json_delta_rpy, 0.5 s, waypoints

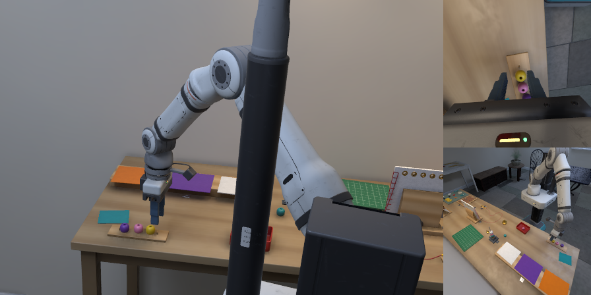R 404 483 864, 1 0 -100, -100 -8 -1, 36. Camera -706 45 1588, 89 22 -40, 27 -96 7

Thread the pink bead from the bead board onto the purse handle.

{"arm": {"position": {"x": -15.5, "y": 53.4, "z": -9.1}, "rotation": {"roll": 0.3, "pitch": 0.1, "yaw": 8.1}}}
